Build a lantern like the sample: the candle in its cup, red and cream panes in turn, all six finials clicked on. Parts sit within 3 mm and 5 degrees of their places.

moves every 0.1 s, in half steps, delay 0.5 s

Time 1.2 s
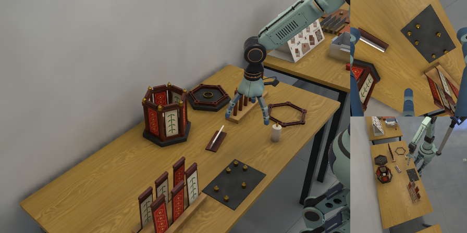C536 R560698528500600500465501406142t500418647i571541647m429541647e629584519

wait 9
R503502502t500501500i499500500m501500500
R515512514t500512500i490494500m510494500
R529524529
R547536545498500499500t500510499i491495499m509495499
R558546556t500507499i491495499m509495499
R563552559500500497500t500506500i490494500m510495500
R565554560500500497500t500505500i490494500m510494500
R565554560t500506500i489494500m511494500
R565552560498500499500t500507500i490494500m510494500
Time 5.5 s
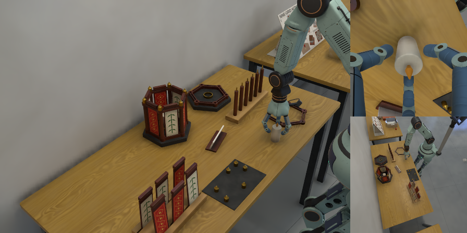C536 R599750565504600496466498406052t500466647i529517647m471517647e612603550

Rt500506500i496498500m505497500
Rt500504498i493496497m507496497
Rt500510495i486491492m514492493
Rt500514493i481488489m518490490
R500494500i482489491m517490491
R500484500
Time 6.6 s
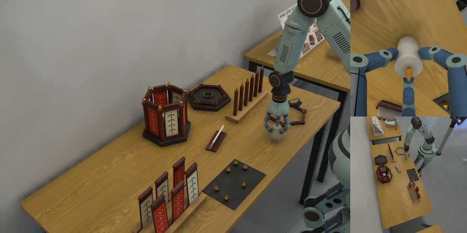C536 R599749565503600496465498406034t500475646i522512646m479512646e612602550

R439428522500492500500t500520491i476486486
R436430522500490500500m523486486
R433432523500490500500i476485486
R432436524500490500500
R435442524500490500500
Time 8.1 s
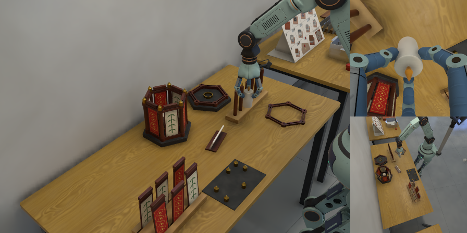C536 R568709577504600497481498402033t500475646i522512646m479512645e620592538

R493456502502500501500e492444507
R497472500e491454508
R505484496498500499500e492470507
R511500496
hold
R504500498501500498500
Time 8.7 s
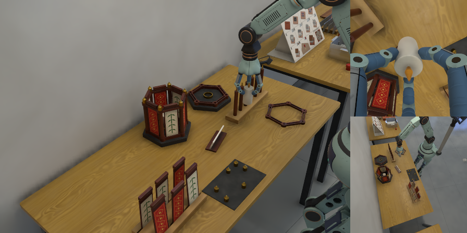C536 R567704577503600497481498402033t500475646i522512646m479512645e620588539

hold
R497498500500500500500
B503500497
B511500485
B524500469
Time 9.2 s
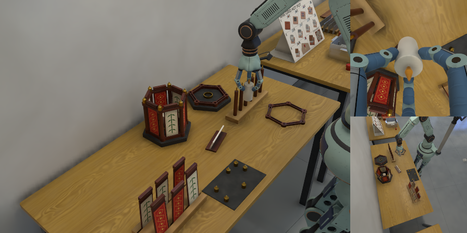C536 R568701577504600497481498402033t500475646i522512646m479512645e618581540

Ri477485486m522485487 B536500453
B545499441
R495502504 B550498434
B551498433
B546499439
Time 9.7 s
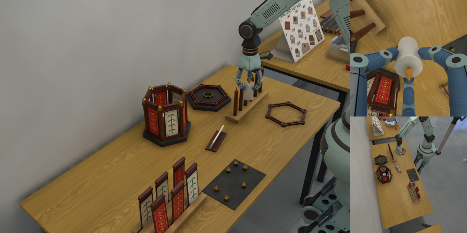C536 R568700579504600497479498402033t500475646i522512646m479512645e618581541

B539499448
B529499461
B517500477
hold
hold
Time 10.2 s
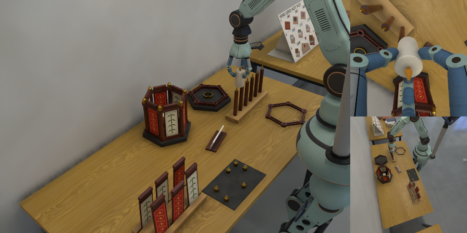C536 R562701607504600496458498409033t500475646i522512646m479512645e603581560

hold
hold
hold
hold
hold
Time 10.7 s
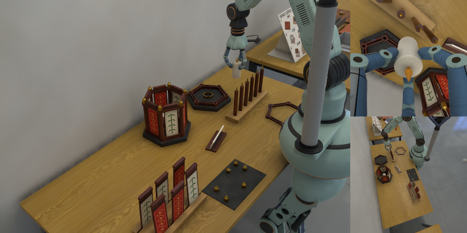C536 R562701624503600495447498415033t500475646i521512646m479512645e597581572

hold
R486516512500498500500
R470532527500494500500
R453550540500492500500
R445560547500490500500
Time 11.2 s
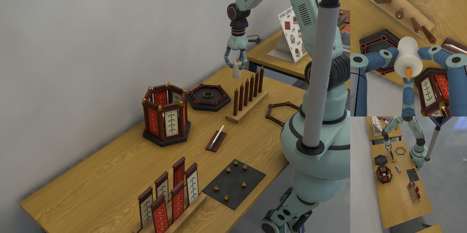C536 R562700623503600496448498415033t500475646i521512646m479512645e597581571

R441568549500490500500
R440570550502490501500i477484486
R439572552502488501500
R441572553502488501500
R443570550502490501500
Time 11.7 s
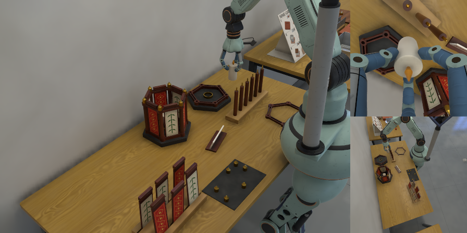C536 R556707628503600496451498413033t500475646i521512646m479512645e592587577

R447568545502490501500
R459556535
R473542523502496501500
R489522512
hold
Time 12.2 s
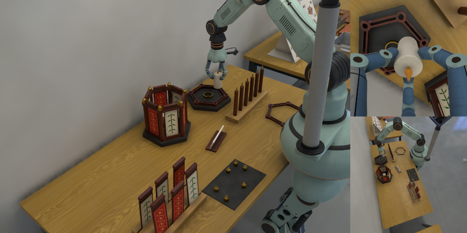C536 R540726642504600496460498408033t500475646i522511646m479512645e578608592

hold
hold
R500502497503500502500
R499504494506500505500
R499504494
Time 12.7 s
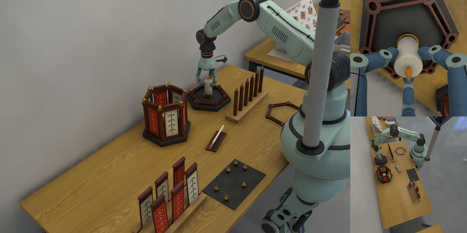C536 R531739650505600496465498406033t500475646i522511646m479512645e572624598

R501506496
R500508500
R500508500
R500510500
R500512500
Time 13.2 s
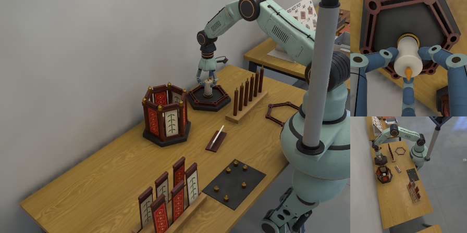C536 R531740650503600499465500406033t500475646i522511646m479512645e572623597

R500512500
R500508500
R500504500
hold
R500502500
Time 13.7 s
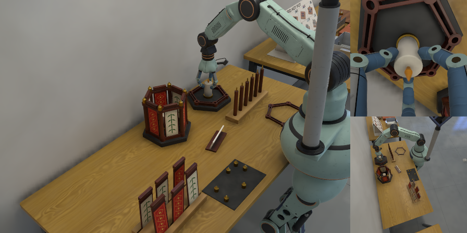C536 R531742649502600499465500406033t500475646i522511646m479512645e571623597

hold
Rt500516493i483488491m516488492
Rt500505498i494496498m506496498
Rt500499500i501500500m499501500
Rt500497500i503502500m498502500
Rt500496500i504502500m496502500
R500502500t500492500i507505500m493505500
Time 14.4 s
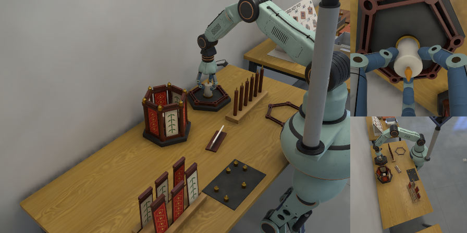C536 R531744649502600499465500406033t500475646i522511646m479512645e571625598

Rt500494500
Ri504503501
hold
R500496500t500500501m499500501
R500490500
